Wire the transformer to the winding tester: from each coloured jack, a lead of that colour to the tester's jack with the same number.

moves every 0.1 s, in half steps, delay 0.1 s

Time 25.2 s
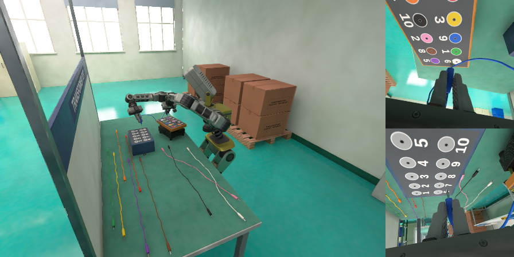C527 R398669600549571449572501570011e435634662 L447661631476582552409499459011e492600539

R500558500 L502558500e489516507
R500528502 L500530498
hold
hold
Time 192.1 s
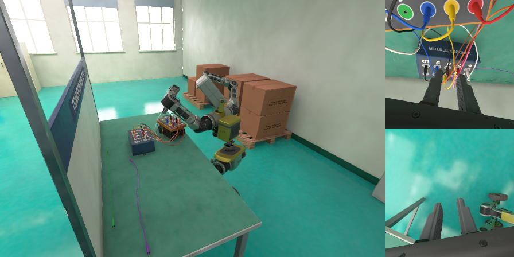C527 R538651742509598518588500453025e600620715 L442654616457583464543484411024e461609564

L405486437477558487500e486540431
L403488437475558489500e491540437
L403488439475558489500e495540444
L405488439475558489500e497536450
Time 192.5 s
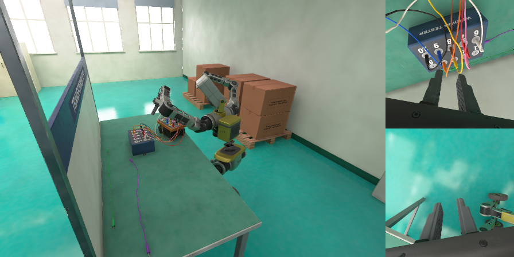C527 R538652742509598518588500453025e600620715 L419650601451582471495464407024e458618549

L405488439472558491500e496536456
L405486439472558493500e492542466
L403488439472558493500e491540474
L403486439470558494500e493538480
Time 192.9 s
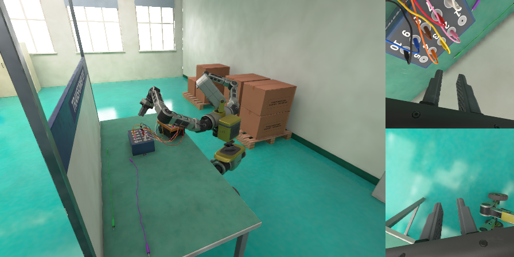C527 R538651742509598518588500453025e600620715 L399648588447581477456450426024e457626539

L403486439470558496500
L403486439468556496500
L403486441468556496500
L405486441468556498500
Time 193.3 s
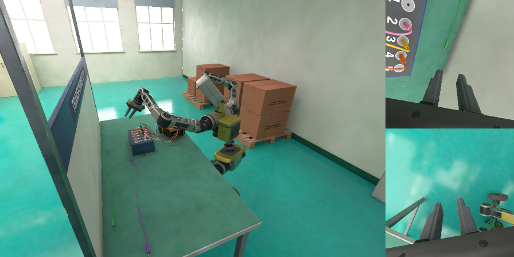C527 R538651742509598518588500453025e599620715 L381645576442580482432441457024e455632536

L405488441468556500500
L409492443466556500500
L413498449466556502500
L422512456466556502500
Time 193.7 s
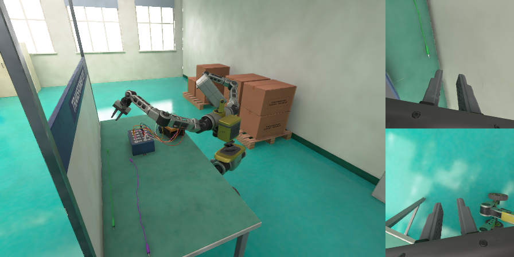C527 R538651742509598518588500453025e599620715 L359643561438577489422438508024e453632540

L434526462464554504500
L447542471464554506500
L457558478464552506500
L469576482464552506500
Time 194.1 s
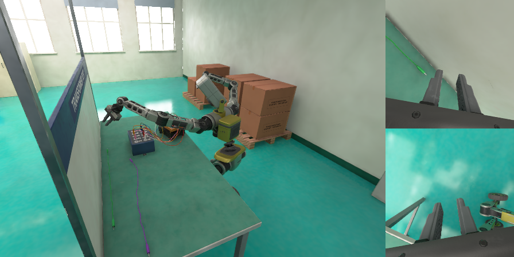C527 R538651742509598518588500453025e599620715 L346650553433574495435445552024e450634546

L480590491462552506500
L490602495462550508500
L496608500462550508500e517544449
L500612500462550508500
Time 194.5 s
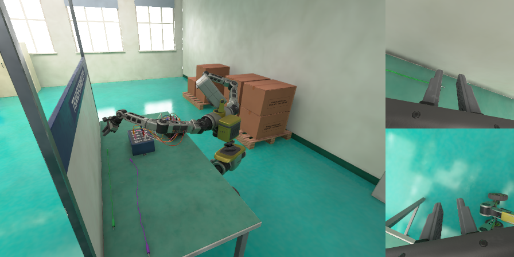C527 R538651742509598518588500453025e599620715 L342670551428570500464462585024e450645538

L502612502461548510500
L502608500461544510500
L500596500466540508500
L500574500474530507500
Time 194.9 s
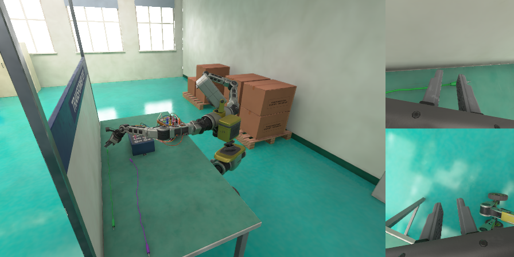C527 R538651742509598518588500453025e599620715 L343691551425566505494485599024e453653530

L500552500482520505500
L502526500490512503500
hold
hold
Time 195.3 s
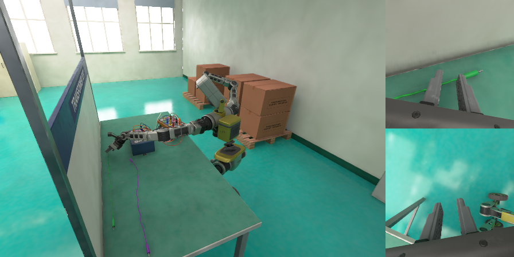C527 R538651742509598518588500453025e599620715 L343703551424564509511500599024e454656529

hold
L491502514500500500524
L483506527
L474512543500502500500
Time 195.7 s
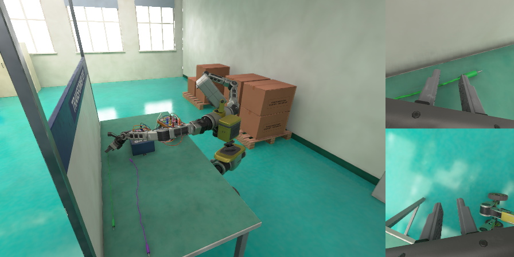C527 R538651742509598518588500453025e599620715 L342703553424564509512500599046e453656530

L469514546
L472520545500502500500
L476524539500502500500
L487526523
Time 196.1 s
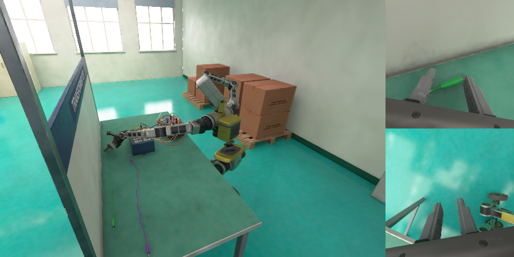C527 R538651742509598518588500453025e599620715 L336707562424564510513500599048e447657541

L496524508
L500518498
L500514500
L500508500
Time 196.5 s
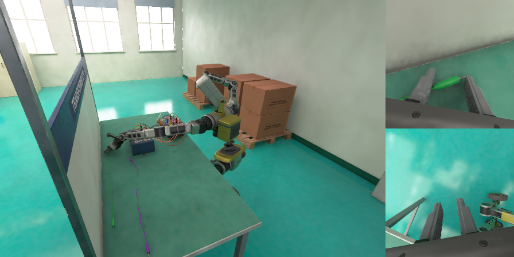C527 R538651742509598518588500453025e599620715 L334712564424564510513500599048e445659546

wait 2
L500502500
hold
L500502500500500500460
L500502500500500500460
L500502500500500500460
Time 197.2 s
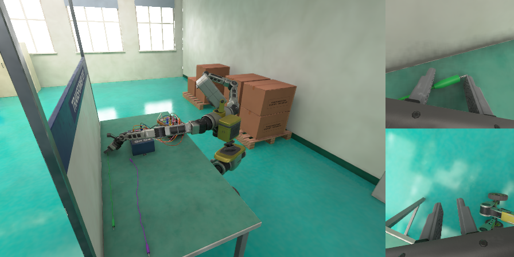C527 R538651742509598518588500453025e599620715 L335712564424564510513500599048e445660546

L500504500500500498493
L500502500500500498495
L500502500500500500495
L500502500500500500495
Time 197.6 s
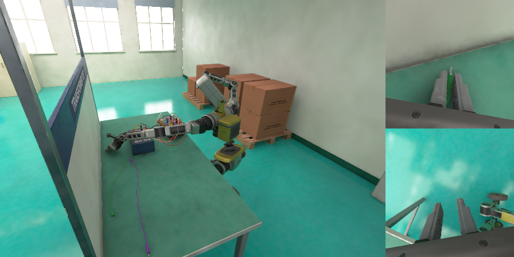C527 R538651742509598518588500453025e599620715 L335712564424564510513500599011e445660546

hold
hold
hold
hold
L500500502500500500520
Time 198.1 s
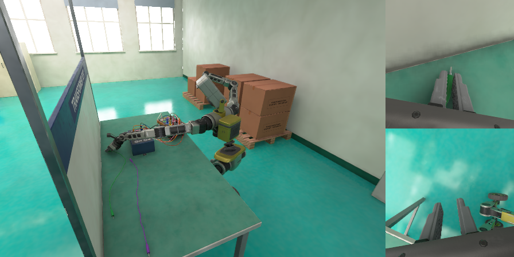C527 R538651742509598518588500453025e599620715 L335712564424564510513500599011e445660546

L500496502
hold
L500494500
L498492500
